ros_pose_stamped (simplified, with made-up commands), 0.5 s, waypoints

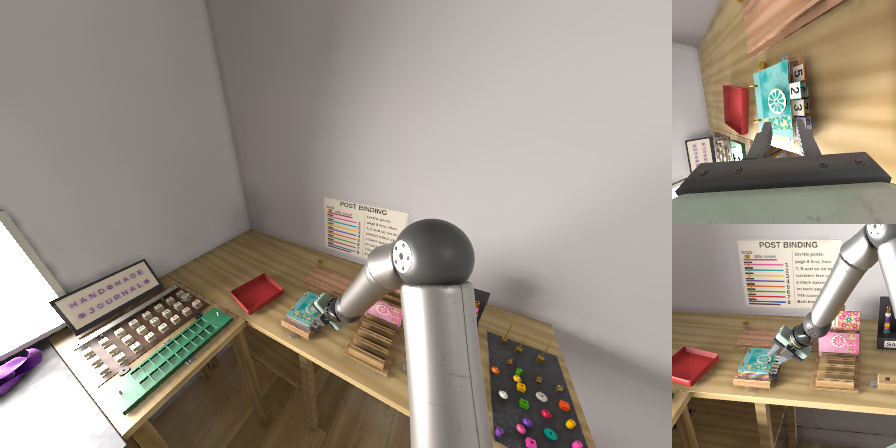R 580 130 100, 59 36 -72, -44 -61 -66, 34. Base. Camera 23 139 736, 88 -11 -46, -12 -99 0
pose: {position: {x: 0.5797, y: 0.1300, z: 0.0999}, orientation: {x: -0.867, y: 0.331, z: -0.227, w: 0.296}}
gripper: {position: 0.0337}
base: {forward: 0.0000, left: 0.0000, turn_left: 0.000}

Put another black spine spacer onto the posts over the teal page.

pose: {position: {x: 0.5807, y: 0.1216, z: 0.1019}, orientation: {x: -0.951, y: 0.134, z: -0.263, w: 0.096}}
base: {forward: -0.0001, left: 0.0001, turn_left: 0.000}
